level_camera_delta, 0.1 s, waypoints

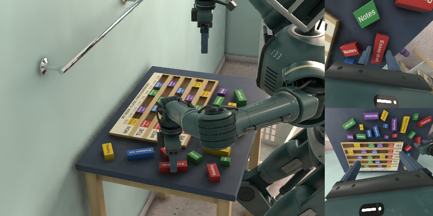R 119 666 1490, 0 100 0, -11 0 -99, 110. L 2 955 1216, 1 100 0, 6 0 -100, 42. Base. Camera 983, -2 52 85, 100 3 0

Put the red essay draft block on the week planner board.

R500500500 L500504500500500500500 B499500500
